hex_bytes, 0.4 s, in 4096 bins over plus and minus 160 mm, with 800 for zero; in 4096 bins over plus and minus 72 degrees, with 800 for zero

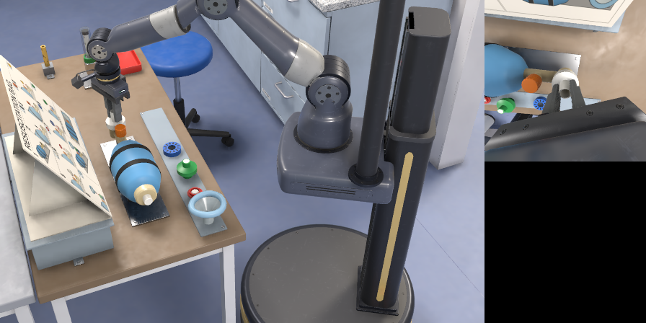R -363 1090 1474, 0 100 0, -71 0 70, 21. Base. Camera 1214, 0 65 76, 100 1 0

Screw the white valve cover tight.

8018007F88017FEB8EB89800800800
